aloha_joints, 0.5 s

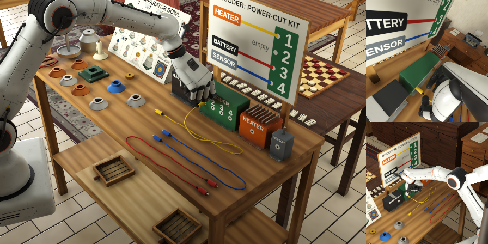R joints -23 36 82 -48 60 82, 735 214 84, 3 23 -97, 59 -79 -17, 11, tips 24 44 154, 25 90 157, 9 61 105, -14 57 93, -31 57 83. Torso joints 506. Base. Camera 235 -1037 951, 27 76 -59, 94 -34 0
[-0.407, 0.634, 1.429, -0.841, 1.053, 1.435, 0.08, 0.024, 0.044, 0.154, 0.025, 0.090, 0.157, 0.009, 0.061, 0.105, -0.014, 0.057, 0.093, -0.031, 0.057, 0.083, 0.506, 0.000, 0.000, 0.000]

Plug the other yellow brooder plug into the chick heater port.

[-0.308, 0.599, 1.426, -0.488, 1.013, 0.837, 0.08, 0.025, 0.044, 0.155, 0.025, 0.090, 0.157, 0.009, 0.061, 0.105, -0.014, 0.057, 0.094, -0.030, 0.056, 0.084, 0.506, 0.000, 0.000, 0.000]
